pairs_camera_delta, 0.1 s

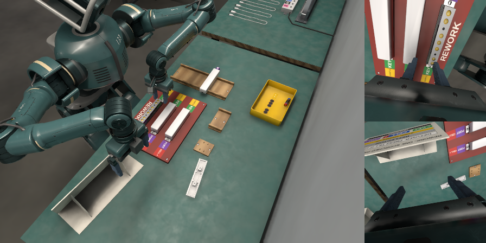R -149 107 786, 1 61 79, 56 -66 50, 110. L -94 -101 1143, 1 60 80, -87 -39 30, 40. Base. Camera 1682, -1 -61 -79

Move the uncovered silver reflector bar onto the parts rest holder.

R: position x=+0 y=+0 z=+0 | L: position x=-35 y=+27 z=-6 rotation rx=-0.2 ry=-0.2 rz=+0.1 | base forward=+0 left=+0 turn_left=+0.0
